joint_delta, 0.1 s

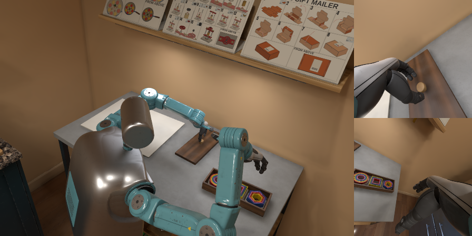R joints 145 63 -67 97 95 -116 35, 436 -363 390, 0 0 -100, 100 0 0, 96, tips 15 -12 123, 21 106 124, 4 106 125. L joints 117 32 -103 90 63 -89 101, 646 225 64, 0 0 -100, -74 -67 0, 46, tips 15 -16 124, 24 -77 125, 6 -78 125. Torso joints 167. Base. Camera -149 -897 1110, 40 72 -56, 89 -45 6

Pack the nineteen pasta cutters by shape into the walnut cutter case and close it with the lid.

L495499499500496503503499t500498500i500501500m500501500 B500500500
